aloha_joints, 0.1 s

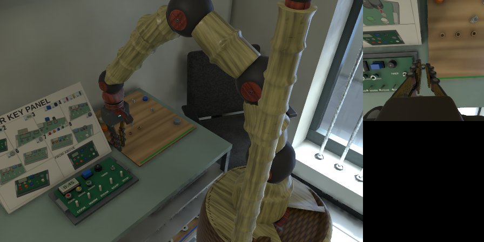R joints -10 17 32 91 0 39 10, 581 102 83, 0 0 -100, 0 -100 0, 11. Torso joints 178. Base. Camera -213 612 946, 53 -57 -63, -72 -70 2
[-0.182, 0.295, 0.566, 1.596, -0.001, 0.679, 0.183, 0.09, 0.178, 0.000, 0.000, 0.000]

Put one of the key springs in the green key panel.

[-0.260, 0.244, 0.586, 1.658, 0.007, 0.656, 0.256, 0.07, 0.178, 0.000, 0.000, 0.000]
